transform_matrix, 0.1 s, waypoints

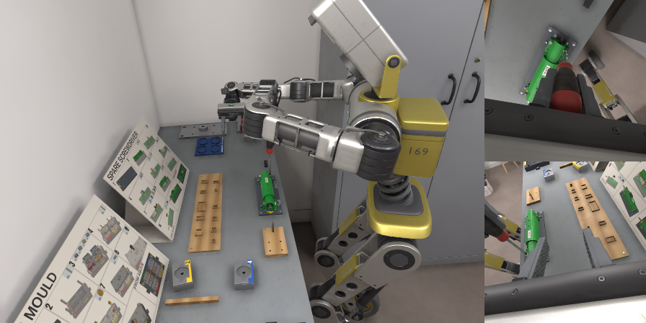R 544 -188 192, -21 86 -47, 97 24 0, 50. L 379 -143 175, 0 0 -100, -81 -58 0, 29. Base. Camera 128 903 758, 28 -81 -52, -96 -29 -7
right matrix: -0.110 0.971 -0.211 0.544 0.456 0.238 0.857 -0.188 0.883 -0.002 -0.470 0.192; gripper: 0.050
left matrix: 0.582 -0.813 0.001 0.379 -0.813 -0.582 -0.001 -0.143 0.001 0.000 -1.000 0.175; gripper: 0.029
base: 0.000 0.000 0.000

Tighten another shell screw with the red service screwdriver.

right matrix: -0.110 0.971 -0.211 0.544 0.456 0.238 0.857 -0.188 0.883 -0.002 -0.469 0.192
left matrix: 0.595 -0.803 0.001 0.379 -0.803 -0.595 -0.001 -0.143 0.001 0.000 -1.000 0.181; gripper: 0.022
